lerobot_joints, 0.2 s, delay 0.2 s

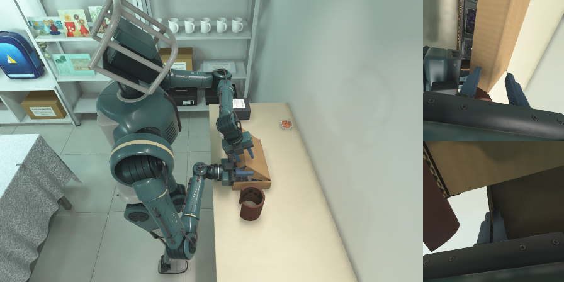R joints 15 29 -71 118 -63 -81 87, 429 -102 116, 99 -12 -4, 12 99 3, 2. L joints 81 6 -87 106 58 -96 2, 412 -62 170, 40 -3 -91, 91 -8 41, 45. Torso joints 472. Base. Camera 183 -682 960, 10 67 -73, 99 -14 0
{"right_j1.pos": 15.3, "right_j2.pos": 29.0, "right_j3.pos": -70.6, "right_j4.pos": 117.6, "right_j5.pos": -63.1, "right_j6.pos": -80.7, "right_j7.pos": 86.7, "right_grip.pos": 2, "left_j1.pos": 81.0, "left_j2.pos": 6.3, "left_j3.pos": -87.0, "left_j4.pos": 106.1, "left_j5.pos": 57.9, "left_j6.pos": -95.8, "left_j7.pos": 2.0, "left_grip.pos": 41, "t1.pos": 472.3, "forward.pos": 0.0, "left.pos": 0.0, "turn_left.pos": 0.0}

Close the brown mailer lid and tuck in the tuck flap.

{"right_j1.pos": 15.4, "right_j2.pos": 28.4, "right_j3.pos": -70.5, "right_j4.pos": 118.2, "right_j5.pos": -62.0, "right_j6.pos": -81.4, "right_j7.pos": 85.0, "right_grip.pos": 0, "left_j1.pos": 81.6, "left_j2.pos": 6.4, "left_j3.pos": -92.7, "left_j4.pos": 109.7, "left_j5.pos": 44.0, "left_j6.pos": -94.4, "left_j7.pos": 7.5, "left_grip.pos": 41, "t1.pos": 471.9, "forward.pos": 0.1, "left.pos": 0.0, "turn_left.pos": 0.0}
